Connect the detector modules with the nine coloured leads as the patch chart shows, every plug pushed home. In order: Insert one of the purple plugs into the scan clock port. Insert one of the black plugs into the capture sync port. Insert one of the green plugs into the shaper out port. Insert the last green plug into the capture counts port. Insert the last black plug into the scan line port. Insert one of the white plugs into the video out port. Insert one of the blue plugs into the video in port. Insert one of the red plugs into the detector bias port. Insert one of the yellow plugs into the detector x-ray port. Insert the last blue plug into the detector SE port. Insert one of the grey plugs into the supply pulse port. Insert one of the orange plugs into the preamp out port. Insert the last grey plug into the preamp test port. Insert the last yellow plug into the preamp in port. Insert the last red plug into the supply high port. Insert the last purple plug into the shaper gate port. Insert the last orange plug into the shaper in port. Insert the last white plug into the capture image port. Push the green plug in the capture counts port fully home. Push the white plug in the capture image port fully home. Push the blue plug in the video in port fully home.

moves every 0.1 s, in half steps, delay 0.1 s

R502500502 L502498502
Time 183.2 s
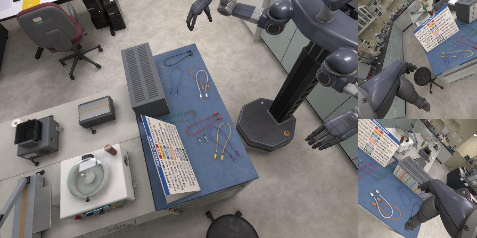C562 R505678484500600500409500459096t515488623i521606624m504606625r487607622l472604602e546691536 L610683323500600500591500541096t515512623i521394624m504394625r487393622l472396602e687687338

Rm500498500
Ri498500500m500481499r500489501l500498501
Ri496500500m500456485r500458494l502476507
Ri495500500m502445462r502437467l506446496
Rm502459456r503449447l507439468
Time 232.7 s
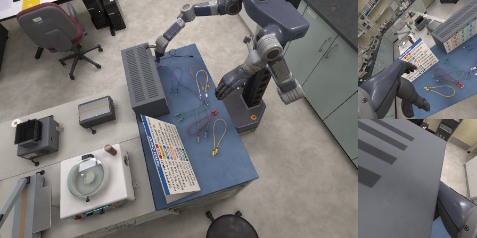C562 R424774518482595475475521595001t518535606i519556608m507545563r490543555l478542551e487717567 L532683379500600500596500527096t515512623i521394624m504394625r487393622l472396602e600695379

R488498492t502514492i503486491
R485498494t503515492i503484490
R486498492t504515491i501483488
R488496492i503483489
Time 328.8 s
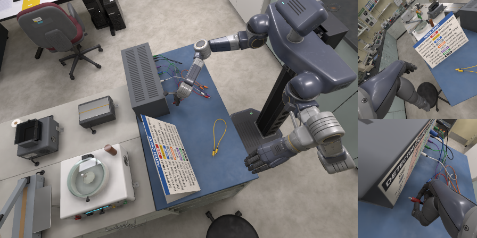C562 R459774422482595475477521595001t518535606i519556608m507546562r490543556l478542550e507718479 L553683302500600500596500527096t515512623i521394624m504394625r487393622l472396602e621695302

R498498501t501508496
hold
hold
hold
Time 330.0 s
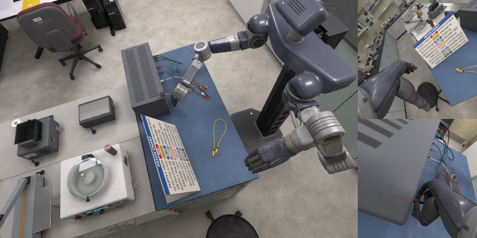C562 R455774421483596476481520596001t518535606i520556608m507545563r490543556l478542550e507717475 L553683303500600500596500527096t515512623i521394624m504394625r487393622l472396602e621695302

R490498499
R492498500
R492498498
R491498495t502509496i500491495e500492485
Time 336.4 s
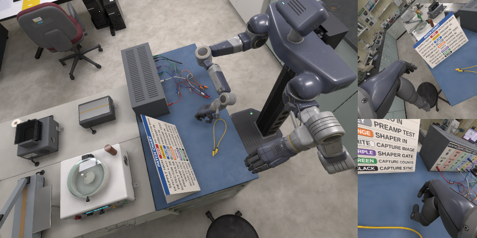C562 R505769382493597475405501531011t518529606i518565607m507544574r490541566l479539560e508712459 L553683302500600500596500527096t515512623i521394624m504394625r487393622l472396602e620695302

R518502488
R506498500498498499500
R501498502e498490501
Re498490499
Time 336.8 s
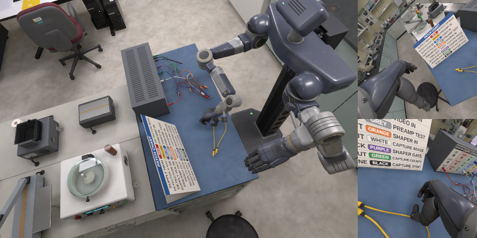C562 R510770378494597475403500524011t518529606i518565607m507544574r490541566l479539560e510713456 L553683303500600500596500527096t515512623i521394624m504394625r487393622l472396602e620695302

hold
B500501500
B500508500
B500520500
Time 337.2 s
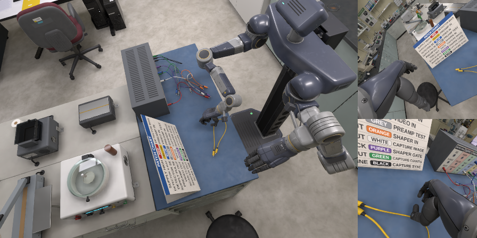C562 R510770378494597475403500524011t518529606i518565607m507544574r490541566l479539560e509712455 L553683302500600500596500527096t515512623i521394624m504394625r487393622l472396602e620695302

B500533500
B499543500
B499548499
B499548499
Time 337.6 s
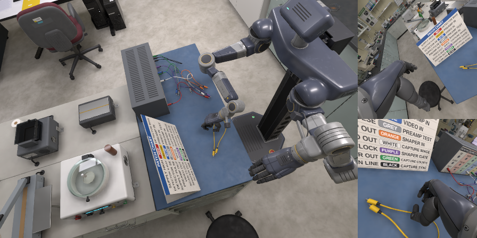C562 R513770366494596474403501524011t518529606i518565607m507544574r490541566l479539560e513712443 L556682291500600500596500527096t515512623i521394624m504394625r487393622l472396602e624695290

B500543500
B500534500
B500522500
hold
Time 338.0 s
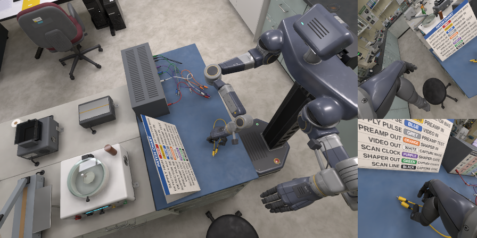C562 R519770346494597475403500524011t518529606i518565607m507544574r490541566l479539560e518712425 L562683271500600501596500527096t515512623i521394624m504394625r487393622l472396602e629695272

hold
Rt500499500i500501500 B500500500
R503498497499502498500t499490500i499509500
R509500484499502496500t497485505i497517507
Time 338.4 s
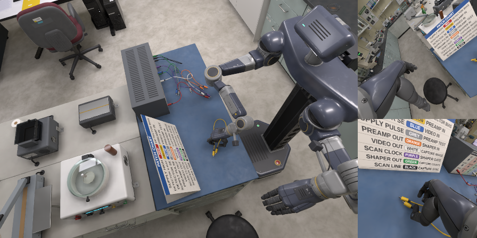C562 R519770346494596474403501524011t518529606i518566608m507544574r490541566l479539560e519712423 L562682271500600500596500527096t515512623i521394624m504394625r487393622l472396602e630694269

R512500480499502496500t497484513i497522517
R509500484498504493500t500483517i498514516
R508500488498506493500t501490512i500505508
R510500486498504493500i501501502
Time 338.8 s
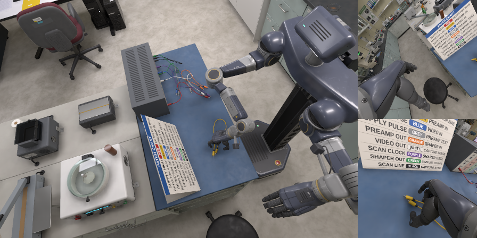C562 R521770341498596474404505526041t515510619i514589623m507544574r490541566l479539560e520713420 L563683269500600501596500527096t515512623i521394624m504394625r487393622l472396602e630695269

R509498484498504493500
R509498482498504493500t499498500
R511500482498504493500t500498500
R511500482496504493500t499498500
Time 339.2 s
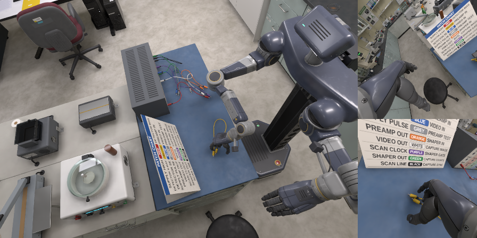C562 R523770338502596473405510530047t516505624i515590625m507544574r490541566l479539560e522714417 L562683270500600500596500527096t515512623i521394624m504394625r487393622l472396602e630695269

R509500484496504493500e506498485
R508500486498504493500t499500500
R508500486497504495500
R508502486497504495500
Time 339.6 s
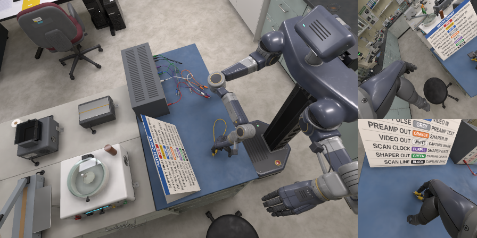C562 R525770333506595471407516532049t515503624i515590625m507544574r490541566l479539560e523714413 L562683270500600500596500527096t515512623i521394624m504394625r487393622l472396602e630695269

R507508491
R505516497499502498500
R501520502
R499520504
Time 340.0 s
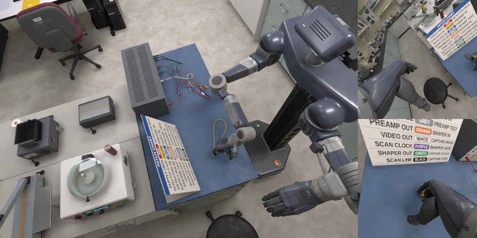C562 R526773331508595469408519534049t515503624i515590625m507544574r490541566l479539560e524716412 L562683269500600500596500527096t515512623i521394624m504394625r487393622l472396602e630695269

R495516505
R490514507
R485508515
R485500523
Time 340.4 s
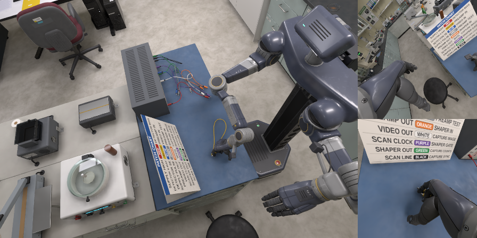C562 R525777331508595469408519534049t515503624i515590625m507544574r490541566l479539560e524718413 L562683270500600500596500527096t515512623i521394624m504394625r487393622l472396602e630695269

R495498532e486494527
R506498537
R502498538
R492498535
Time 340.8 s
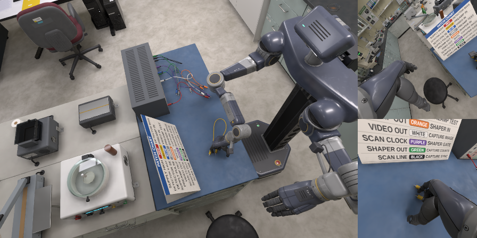C562 R523777337508595469408519534049t515503624i515590625m507544574r490541566l479539560e522718418 L562683270500600500596500527096t515512623i521394624m504394625r487393622l472396602e630695269

R482496528
R478490521t500501499i499498496
R484482514499500502500t501507493i501489482
R496478507501500504500t501512485i501489483
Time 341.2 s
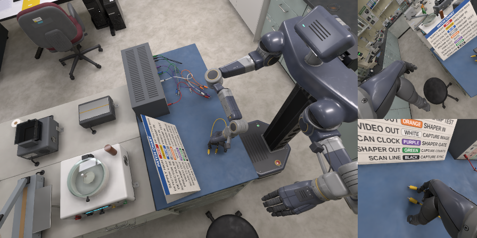C562 R520776343508595469408519534048t515504624i515589625m507544574r490541566l479539560e520718425 L562683270500600500596500527096t515512623i521394624m504394625r487393622l472396602e630695269

R503484505503500505500t500510484i501491488
R505490505503500505500t501509489i501490497
R505494505502500507500t501510495i501490499
R503494505502500507500t501509498i501495499
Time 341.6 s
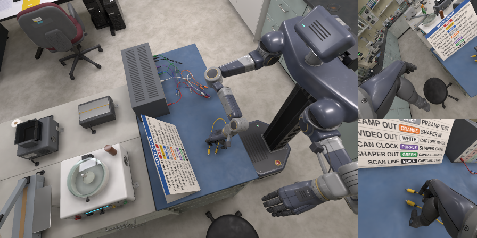C562 R519773344505595470408516535028t516517608i516574608m507544574r490541566l479539560e519717425 L562683269500600500596500527096t515512623i521394624m504394625r487393622l472396602e630695269

R503494505502500507500t500507499i500498500
R504494507502500507500t500500499i501496499l500500499
R505494505502500507500t500496500i500497500l500499500e500488494
R505494505502500507500t500501500l500499500
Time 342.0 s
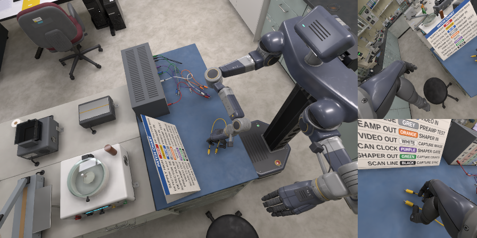C562 R519772345500596472407510535015t517526606i517568607m507544574r490541566l479539560e519716423 L562683270500600500596500527096t515512623i521394624m504394625r487393622l472396602e630695269

R505494505502500507500i500500501l500500501
R503494505502500507500t501504500l500501500
R502494507502500507500t501503499i501496499
R504494507502500507500t501509497i502490496m500500497r500500497l501500497
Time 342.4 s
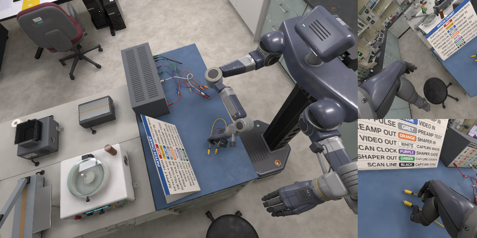C562 R520771346495596474406505535013t517526606i518566608m507544574r490541566l478539560e520714422 L562683270500600500596500527096t515512623i521394624m504394625r487393622l472396602e630695269

R505494505503500505500t500502499i500498499m499500500r500499500l501500500
R503496505501500504500t500499501i499504501m499500501
Rm500500502r500500502
hold
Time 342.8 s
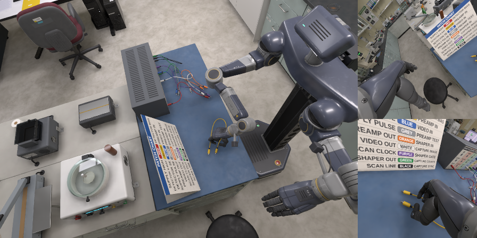C562 R520770347491596475406500535008t517530605i518562606m506544573r490540565l479539559e520713421 L562683270500600500596500527096t515512623i521394624m504394625r487393622l472396602e630695269

hold
R501514496
R499532489502500501500
R497544487
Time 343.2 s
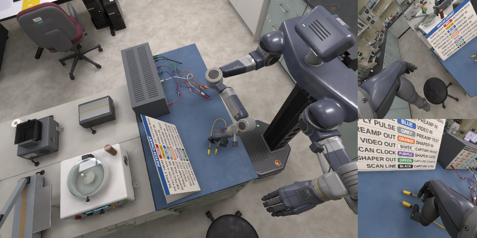C562 R520771346491596475406500535011t518528606i518566607m506544574r490540566l479539560e520714420 L562683270500600500596500527096t515512623i521394624m504394625r487393622l472396602e630695269

R497548487e511520484
R497540489e508512488
R499530496
R500520500
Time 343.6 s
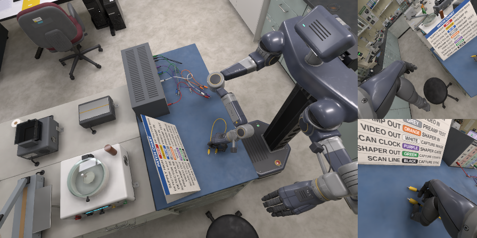C562 R519781343491597476406500535011t518528606i518566607m506544574r490540566l479539560e522718417 L562683269500600500596500527096t515512623i521394624m504394625r487393622l472396602e630695269

R502512501
R501506502
hold
hold
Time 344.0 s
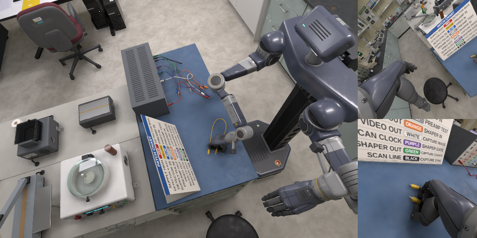C562 R519784343491597476406500535011t518529606i518566607m506544574r490540566l479539560e523720417 L562683270500600500596500527096t515512623i521394624m504394625r487393622l472396602e630695269

R499502502t500503501i501496501
Rt500504501
Ri500495501
Rt500503500i500495500
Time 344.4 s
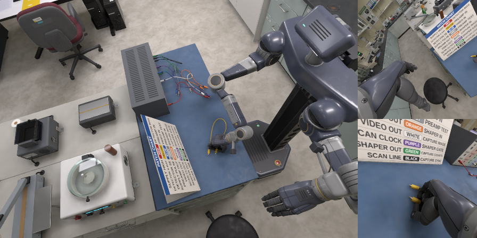C562 R519784343491597476406500535007t518531606i518562608m506544574r490540566l479539560e523720417 L562683270500600500596500527096t515512623i521394624m504394625r487393622l472396602e630695269

Ri500495500
Rt500502500i501495500
Rt499498500i500497500
Rt500505498i501495497m500500499r500500499l500500499
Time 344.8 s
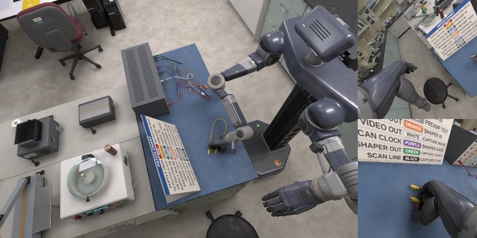C562 R519784343491597476406500535002t518533606i519557608m506544574r490540566l479539560e523720417 L562683270500600500596500527096t515512623i521394624m504394625r487393622l472396602e630695269

Rt501512494i502489493m500500497r500500497l500500497
Rt502518491i503485490
Ri503486491m500500497r500500497
Rt502517491i503484491m500500497r500500497l501501498
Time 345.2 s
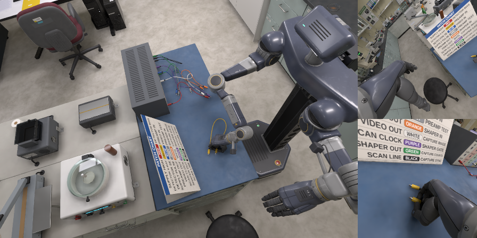C562 R519784342491597476406500535000t518535605i519556607m507544571r490540563l479539557e523720417 L562683270500600500596500527096t515512623i521394624m504394625r487393622l472396602e630695269

Rm500500497l501501498
Rm500500497r500500497l501501498
Rm500500497l500500498
R501500502m500500497r500501497l500500498
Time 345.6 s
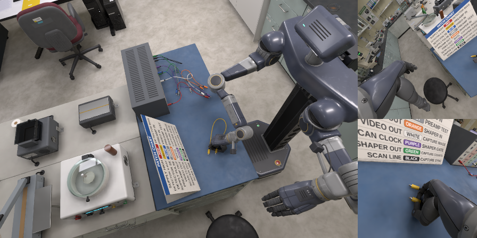C562 R519784343491597476406500535000t518535605i519556607m507544567r490540560l479540555e523720417 L562683270500600500596500527096t515512623i521394624m504394625r487393622l472396602e630695269

R501490502
R501474504i503484490m500500497r500501498l500501498
R497450510t502513493i502488493r500501498
R492432521501504498500t501508496i501492496m500501498r500501498l500501498e484462518
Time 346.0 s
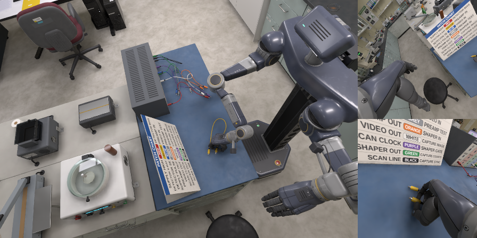C562 R519780343491597476406500535000t518535606i519556607m507544564r490541558l479541552e522719417 L562683269500600500596500527096t515512623i521394624m504394625r487393622l472396602e630695269

R477428543499512498500t501507496i501493496
R463434566497520497500t501508496i502492496r499501499
R450456588497528495500t501510494i502490494e480486571
R442476602498534493500t501512494i502489493e482492584
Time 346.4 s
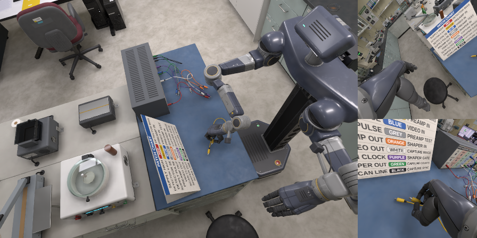C562 R512766354490596475411502545001t518535606i519556608m507545563r490542556l478542551e518712425 L562683269500600500596500527096t515512623i521394624m504394625r487393622l472396602e630695269

R438488609496538493500r500501500e489500590
R437494611494538492500t501509496i501491495e496504595
R437496611494540492500t502507496i497493496e502506594
R437496611495540495500e508506588
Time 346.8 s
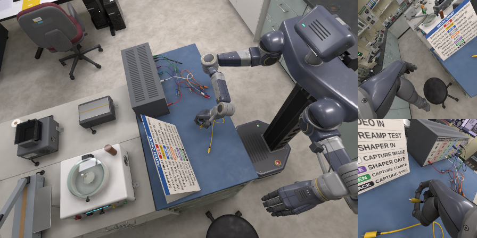C562 R498764377489596475428509568000t517535606i522555607m507545563r490543556l478542551e516711446 L562683270500600500596500527096t515512623i521394624m504394625r487393622l472396602e630695269

R437496611495540495500e513504585
R437496611493540496500i501493496e519506580
R437494611493540496500e522500577
R438494609493538496500e522500562
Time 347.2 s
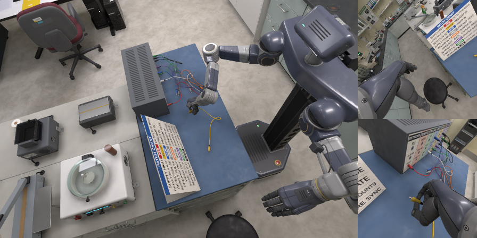C562 R484763401485595474452516586001t518535606i519556608m507545563r490543556l478542551e519713465 L562683270500600500596500527096t515512623i521394624m504394625r487393622l472396602e630695269

R443496600494530498500e522502554
R450496588496522499500e520500545
R466496563498514499500e514494531
R481498538
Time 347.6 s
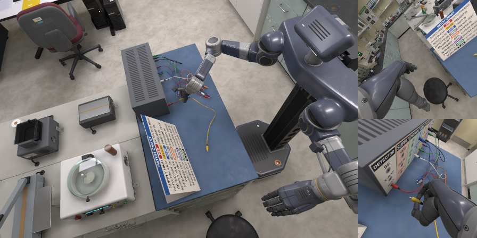C562 R472762422482595473472521594001t518535606i519556608m507545563r490543556l478542551e524713478 L562683270500600500596500527096t515512623i521394624m504394625r487393622l472396602e630695269

R491498518
hold
hold
hold
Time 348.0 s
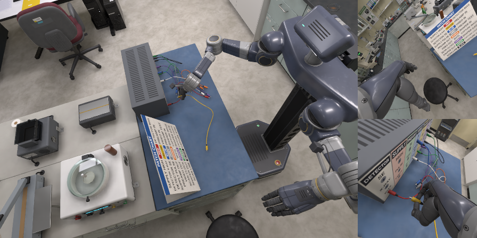C562 R470762425481595474473521594001t518535606i519556608m507545563r490543556l478542551e525712480 L562683270500600500596500527096t515512623i521394624m504394625r487393622l472396602e630695269

hold
R488500499
R471502494501500498500
R457502490501500496500
R452502486502500494500
